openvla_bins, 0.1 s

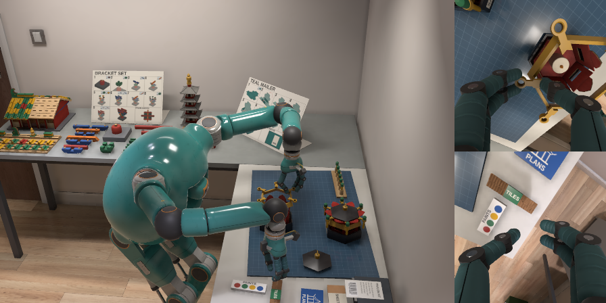R 145 372 1537, 3 87 50, 44 44 -79, 26, tips 0 -22 146, 12 21 147, -12 21 147. L 250 145 1939, 5 86 50, -90 26 -36, 22, tips 0 20 145, 12 -19 146, -12 -19 146. Base. Camera 2008, -3 -87 -50

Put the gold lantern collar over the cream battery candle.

128 128 128 128 128 128 54 128 128 128 128 128 128 128 128 128 128 134 132 128 128 128 14 128 128 128 128 128 128 128 128 128 128 128 128
